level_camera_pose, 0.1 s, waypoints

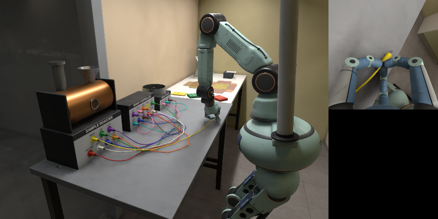R 322 519 1266, 40 81 42, 90 -27 -34, 5, tips 0 -11 131, 10 5 130, -8 6 132. Base. Camera 534, 0 34 94, 100 1 0
R581630567540581542590473466005t500500500i500500500m500500500 B500500500

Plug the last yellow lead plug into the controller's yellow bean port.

R571619570521583552598484486000t500503498i497499500m505496497
